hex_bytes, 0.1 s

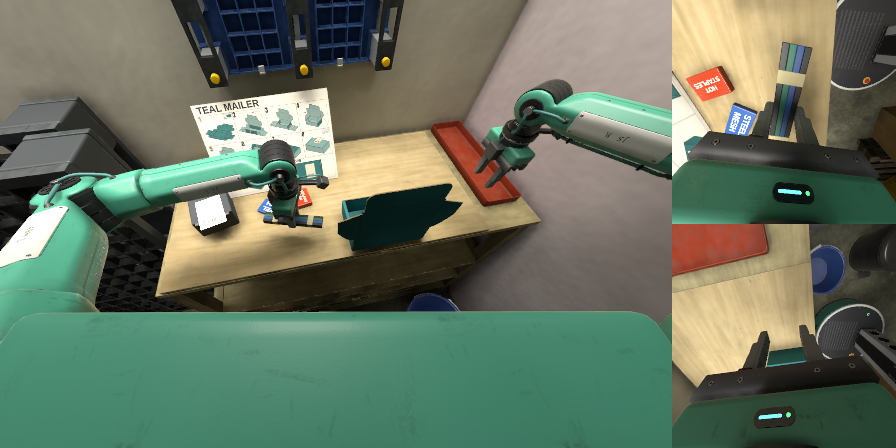R 416 462 453, 0 100 1, 19 1 -98, 45. L -121 536 362, 0 100 1, -11 1 -99, 32. Base. Head 0 57. Camera 657, 0 84 54, 100 0 0

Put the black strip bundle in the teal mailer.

8037FD80380080080098395277F8097FC7FF744BFA800800800800800
